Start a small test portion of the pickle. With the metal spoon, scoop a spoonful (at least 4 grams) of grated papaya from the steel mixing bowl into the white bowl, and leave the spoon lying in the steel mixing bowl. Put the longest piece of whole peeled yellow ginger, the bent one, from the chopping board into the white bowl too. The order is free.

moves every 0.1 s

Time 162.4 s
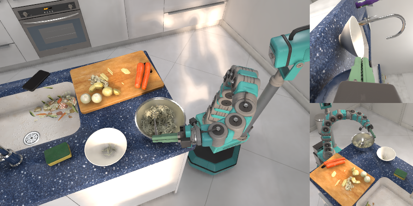C552 R498679347401516502485406532001e595658399

R501501498508501504500
R501501497510501505500
R500502496512501505500
R500501496514500505500
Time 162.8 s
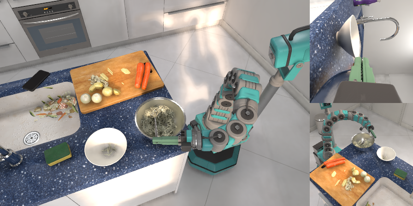C552 R498680345401509506492402518001e596661394

R500500497516500505500
R500499498517500504500
R500499499517500503500
R501499500515500503500
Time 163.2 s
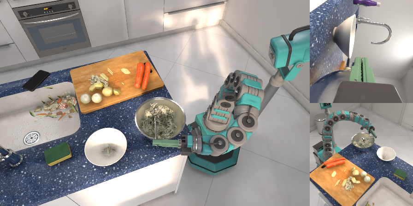C552 R498680344400501507498400493001e598664390

R501499500511500502500
R500498501507500501500
R500498501
hold
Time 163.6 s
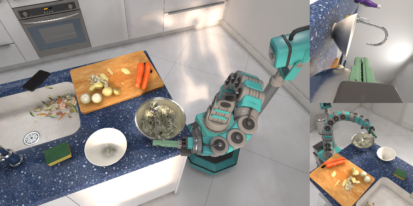C552 R498680343400499507500402481001e599665389

hold
hold
hold
hold
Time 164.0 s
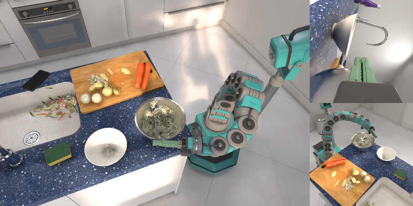C552 R498680343400499507500402482001e599665389

hold
hold
hold
hold
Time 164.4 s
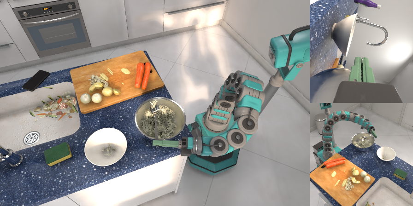C552 R498680343400499507500402482001e599665389

R500499501501500500500
hold
hold
hold
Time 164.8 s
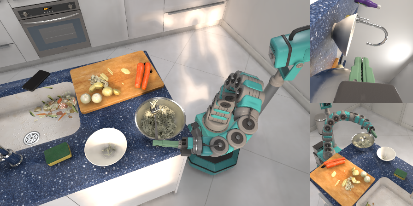C552 R498680343400498507500402481001e599665389

hold
hold
hold
hold
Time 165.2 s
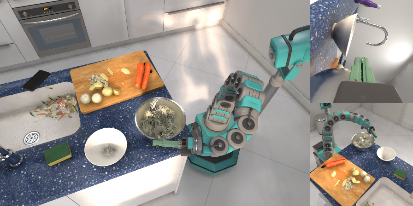C552 R498680343400498507500402481001e599665389

hold
hold
hold
hold
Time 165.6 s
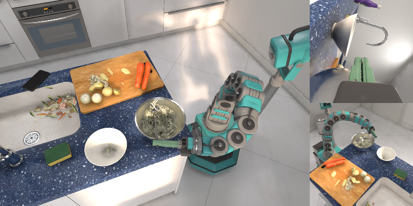C552 R498680343400498507500402481001e599665389

hold
hold
hold
hold
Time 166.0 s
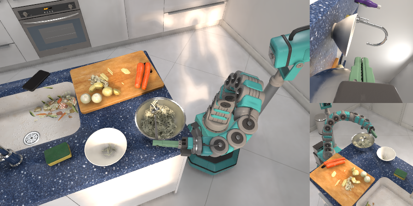C552 R498680343400499507500402481001e599665389

hold
hold
hold
hold
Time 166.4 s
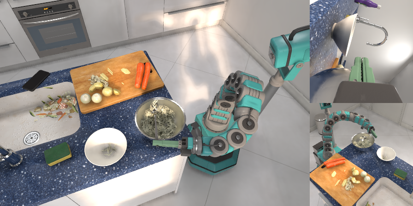C552 R498680343400499507500402481001e599665389

hold
hold
hold
hold
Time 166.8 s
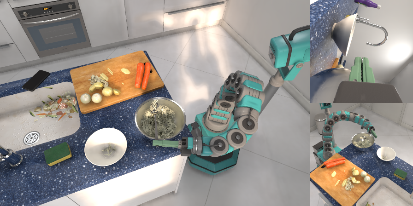C552 R498680343400499507500402481001e599665389

hold
hold
hold
hold
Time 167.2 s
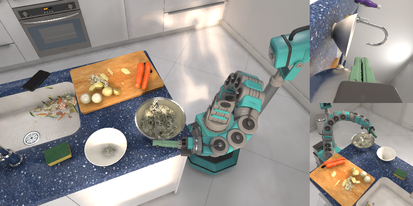C552 R498680343400499507500402481001e599665389

hold
hold
hold
hold
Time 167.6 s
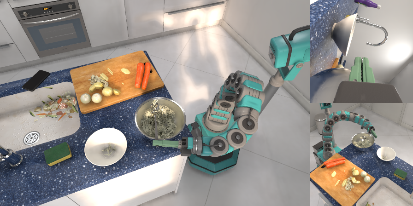C552 R498680343400498507500402481001e599665389

hold
hold
hold
hold
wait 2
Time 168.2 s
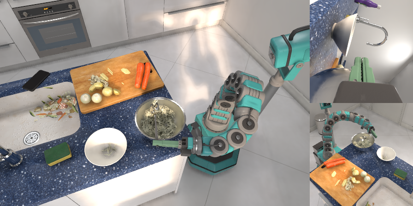C552 R498680343400499507500402481001e599665389

hold
R497497498500499500500e494499500
R492494493500497500500
R485490485499493500500
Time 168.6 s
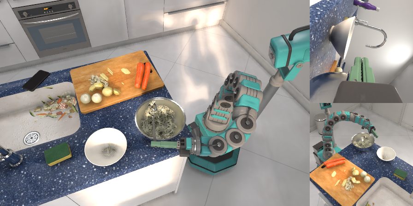C552 R495678341400499503501402481001e596664390

R480486478499490500500
R474484471499487499500
R470484468499485500500
R467490466499484500500
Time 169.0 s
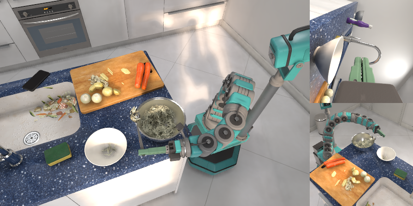C552 R484672328401500485503401483001e588663389

R467498466499484500500e467503499
R468502469496484499500
R472501473491485498500
R479497480483489495500
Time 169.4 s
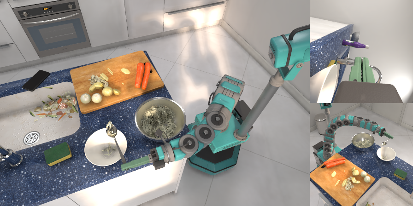C552 R470673315406501466502400493001e574665388

R487492487475492491500
R493484497466495487500
R496477507460498484500
R495472517457499483500e491492518
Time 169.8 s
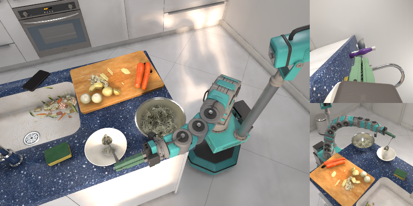C552 R467665314408501461480412544001e569663390

R490471527455500482500e489491525
R486473538455500481500e489490532
R483475546455500481500e488490538
R479480554455500482500e486492544
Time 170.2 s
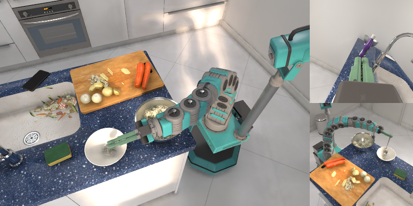C552 R460654331408500460462468587001e563659405

R477487558456500482500e485496547
R478492555461500484500e485499545
R482493547467500486500
R487496532477500490500
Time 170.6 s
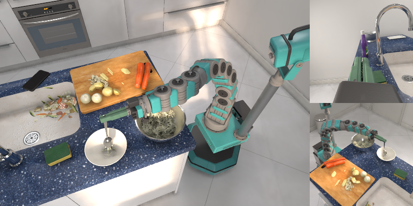C552 R451651353408500460462527588001e557658424

R493497519487500494500
R498498509494500497500
R500498504
hold
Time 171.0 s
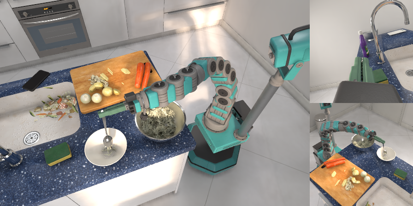C552 R449651356408500460463536586001e556659428

hold
hold
R501498501
R503499496504500502500
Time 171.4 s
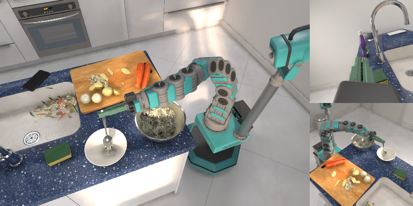C552 R449651356408500460463535586001e556659428

R506500489509500504500
R510501478517500508500
R514502468526500511500
R518503457534500514500
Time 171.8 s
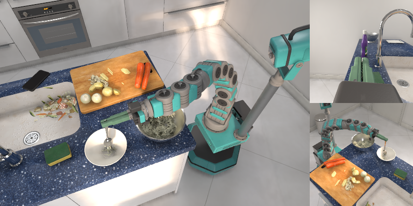C552 R454652344408501461461501592001e559658420

R521503451538500517500
R524504451540500517500
R526504457540501516500e514505461
R531505468540504514500e519504467
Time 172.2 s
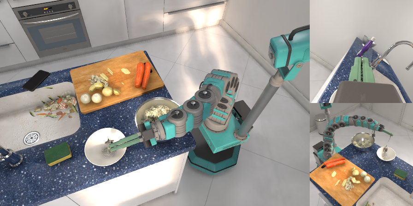C552 R465655323408502462468440573001e565659401

R537507481539506512500
R544509498535509508500
R548511513530513505500
R550511523521516502500
